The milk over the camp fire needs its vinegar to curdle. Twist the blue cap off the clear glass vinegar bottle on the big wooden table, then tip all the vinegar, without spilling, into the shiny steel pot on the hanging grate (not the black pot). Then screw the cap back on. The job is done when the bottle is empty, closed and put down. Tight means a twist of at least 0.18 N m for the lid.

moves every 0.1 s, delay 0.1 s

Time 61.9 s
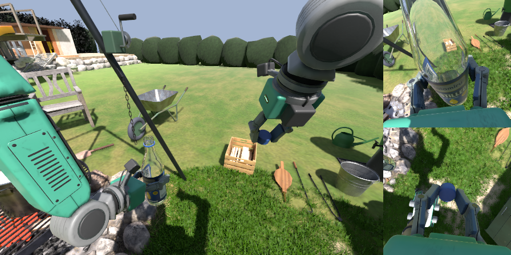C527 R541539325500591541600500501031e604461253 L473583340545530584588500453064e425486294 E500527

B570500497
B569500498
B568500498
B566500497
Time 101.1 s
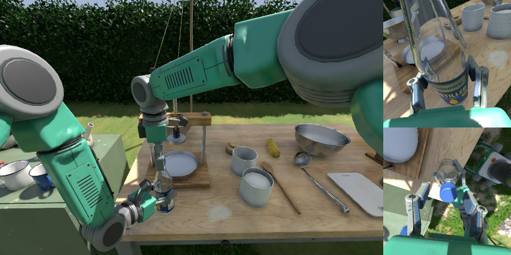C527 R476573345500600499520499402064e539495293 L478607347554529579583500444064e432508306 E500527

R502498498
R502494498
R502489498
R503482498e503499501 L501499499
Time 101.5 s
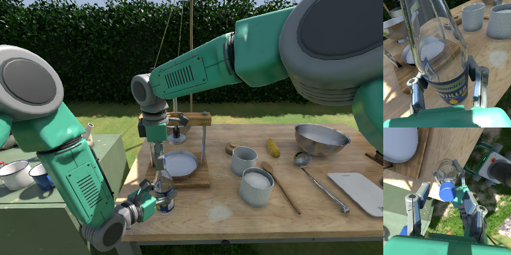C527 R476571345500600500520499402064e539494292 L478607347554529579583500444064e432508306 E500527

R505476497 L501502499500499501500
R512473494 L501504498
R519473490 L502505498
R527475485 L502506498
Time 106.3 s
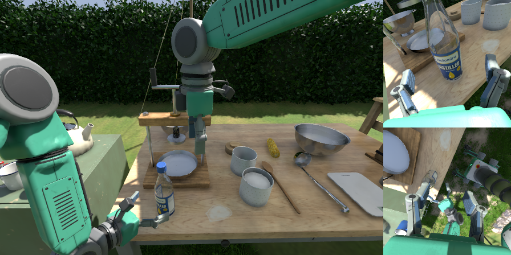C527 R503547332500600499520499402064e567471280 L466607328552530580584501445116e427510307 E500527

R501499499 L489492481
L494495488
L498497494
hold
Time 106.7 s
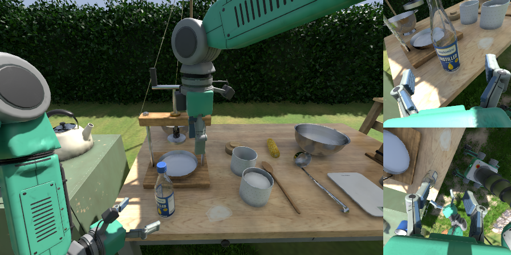C527 R503547332500600499520499402064e567471280 L463606324552530580584501445116e425509307 E500527

hold
hold
hold
L500499499
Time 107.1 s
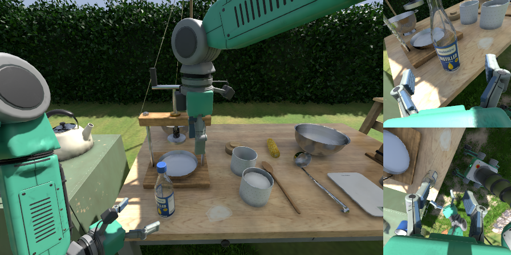C527 R503548332500600499520499402064e567471280 L463606324552530580584501445116e425509307 E500527

hold
hold
L501499499
hold
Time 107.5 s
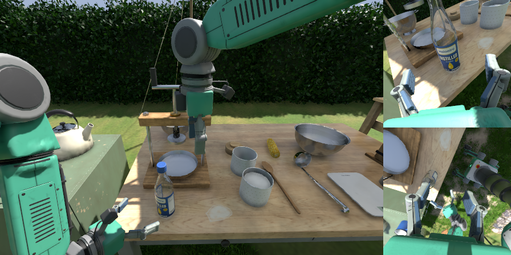C527 R503548332500600499520499402064e567471280 L463606324552530580584501445116e425510307 E500527

hold
hold
hold
hold
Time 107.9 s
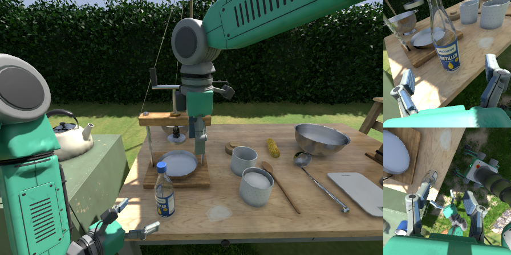C527 R503547332500600499520499402064e567471280 L463606324552530580584501445116e425510307 E500527

hold
hold
hold
hold
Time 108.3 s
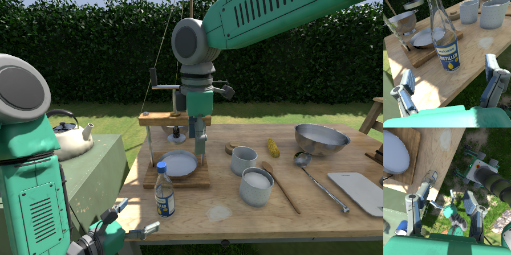C527 R503547332500600499520499402064e567471280 L463606324552530580584501445116e425510307 E500527

hold
hold
hold
hold
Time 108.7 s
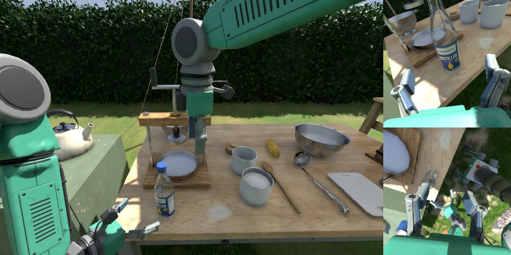C527 R503547332500600499520499402064e567471280 L463606324552530580584501445116e425510307 E500527

done
